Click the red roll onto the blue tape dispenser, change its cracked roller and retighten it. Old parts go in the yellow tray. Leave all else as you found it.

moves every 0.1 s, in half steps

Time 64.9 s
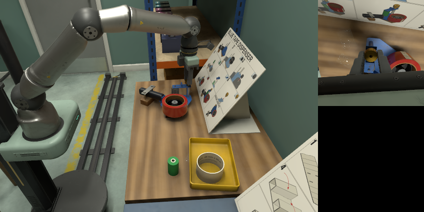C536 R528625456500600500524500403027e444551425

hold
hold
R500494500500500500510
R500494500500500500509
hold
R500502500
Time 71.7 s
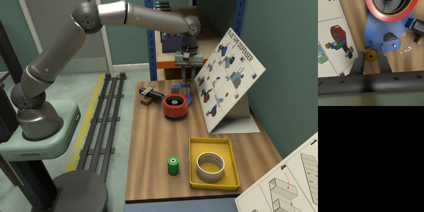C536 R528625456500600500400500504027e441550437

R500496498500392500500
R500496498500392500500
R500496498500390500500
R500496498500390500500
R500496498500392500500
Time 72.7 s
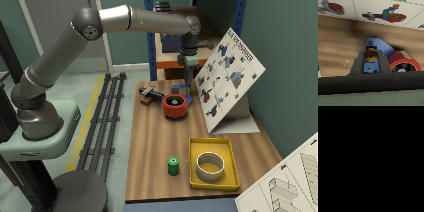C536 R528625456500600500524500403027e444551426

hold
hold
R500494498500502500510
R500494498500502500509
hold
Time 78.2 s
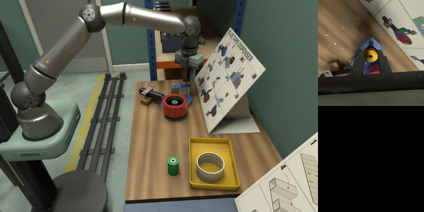C536 R528625456500600500584500445027e438555458

R500500498500392500500
R500498498500392500500e501494484
R500498498500394500500
R500498498500394500500
R500498498500392500500
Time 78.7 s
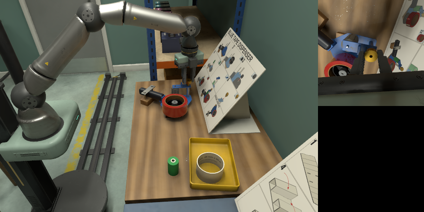C536 R528625456500600500590500543027e439553452

R500498498500392500500
R500498498500394500500
R500498498500394500500
R500498498500392500500
R500498498500392500500
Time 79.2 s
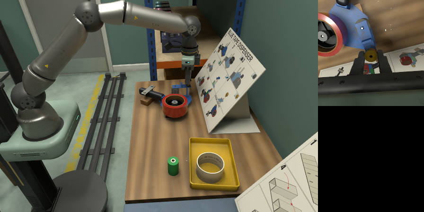C536 R528625456500600500510500599027e440551446

R500498498500392500500
R500498498500394500500
R500496500500394500500
R500496500500392500500
R500496498500392500500
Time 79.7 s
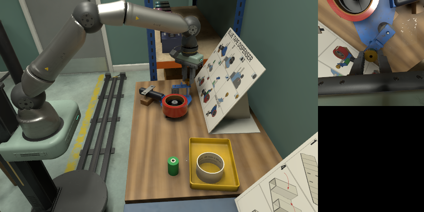C536 R528625456500600500420500560027e441550440

R500496498500392500500e503498484
R500496498500394500500
R500496500500394500500
R500496500500392500500
R500496500500392500500
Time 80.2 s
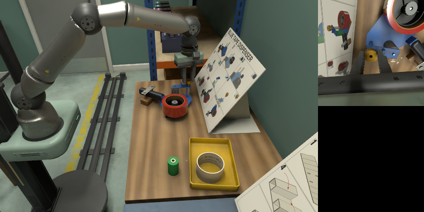C536 R528625456500600500407500463027e442550434

R500496498500394500500
R500496498500394500500
R500496500500394500500
R500496500500392500500
R500494500500396500500
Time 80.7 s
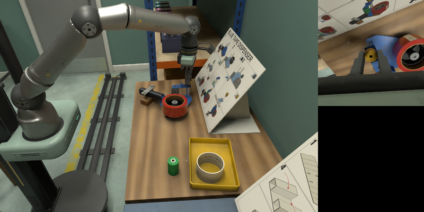C536 R528625456500600500483500401027e443551428

R500494498500424500500
R500498498500452500500
R498504500500464502500e514516465
R498504502500466502500e527532435
R500502500500466500500e534548420
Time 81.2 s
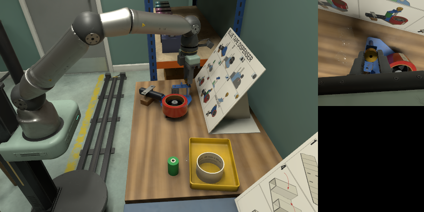C536 R528625456500600500538500407027e449557414

R500500500500466500500e538564420
R500496500500478500500e527552446
R500496500
R500498500
hold
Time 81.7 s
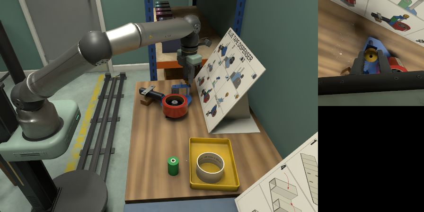C536 R528624456500600500550500413027e452564407

hold
R500492500500506500500
R500482502500516500500
R495476514500526500500
R490476533500532500500
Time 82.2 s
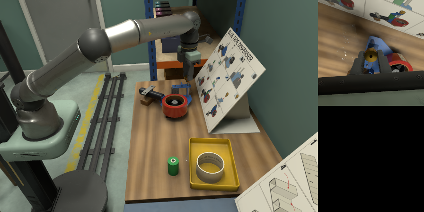C536 R527620460500600500533500406027e451562410

R483482555500534500500
R476490577500536500500
R473502588500536500500
R472514586500536500500
R479534563500534500500
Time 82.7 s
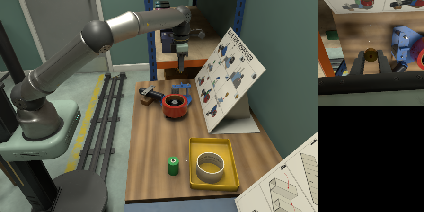C536 R521621479500600500503500400027e451560421

R490558537500534500500
R497572516500536500500e512520501
R498576506500536500500
R500570500500536498500
R500562500502534498500
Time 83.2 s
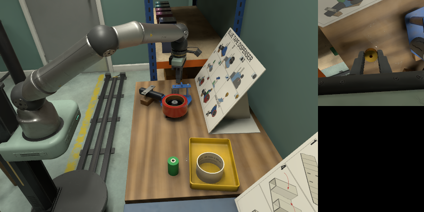C536 R520640483500600500469500405027e454564423

R500546500502524500500
R500528498500512500500
R500512500
R500504500
hold
hold
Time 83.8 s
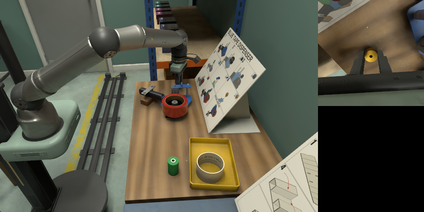C536 R520646482501600500461500408027e455566423

R500502500500500500513
hold
hold
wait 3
R500486500500514500500
R500472500500530500500
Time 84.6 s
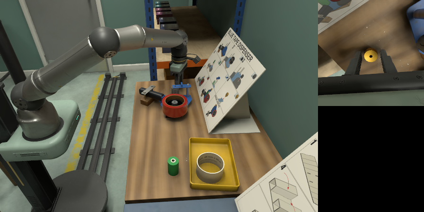C536 R520645482500600500457500410040e454565423

R500460500500534500500
R500454500500532502500
R500448500500532500500
R500448500500532500500
R500448500500532500500
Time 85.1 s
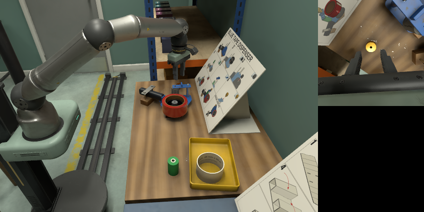C536 R520632482500600500431500428040e450559426

R500450496500534500500
R499460480500534500500
R502472464500532500480
R503482448500532502500
R503490440500532500500e488486465
